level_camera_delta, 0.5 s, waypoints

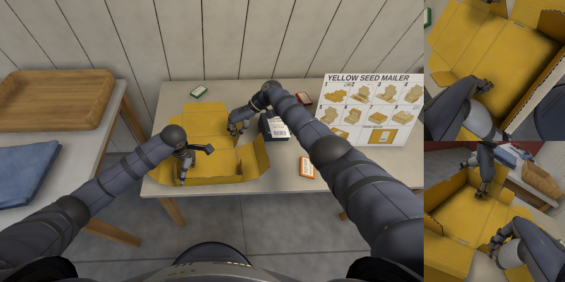R 104 621 471, 0 98 -18, -100 0 0, 0, tips 15 39 123, 21 51 124, 6 52 125, -12 53 121, -27 50 109. L -93 642 305, -12 88 -47, -21 -48 -85, 96, tips 16 9 123, 21 -106 124, 4 -106 125, -13 -107 121, -28 -103 103. Base. Head 0 55. Camera 686, 0 82 58, 100 0 0

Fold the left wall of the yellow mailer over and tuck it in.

R498495482519497501501t506536478i498481489m499488494r500492497l500500500 L498510498496500501500t499499500i500500500m500478495r500501500l500499499
